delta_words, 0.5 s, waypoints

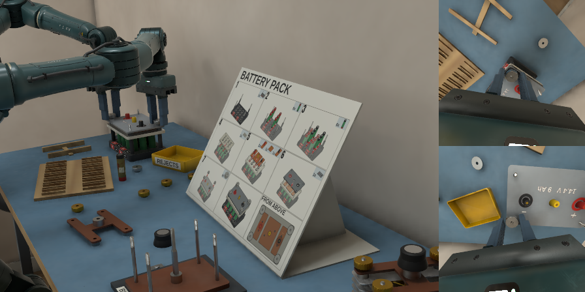R -180 388 1518, 0 100 0, -71 0 70, 31. L -322 388 1609, 0 100 -1, 63 1 77, 31. Base. Camera 485, -2 29 96, 100 5 0

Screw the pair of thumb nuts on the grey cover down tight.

R right 0 close 31 L tipaway 0 close 31 B500500500
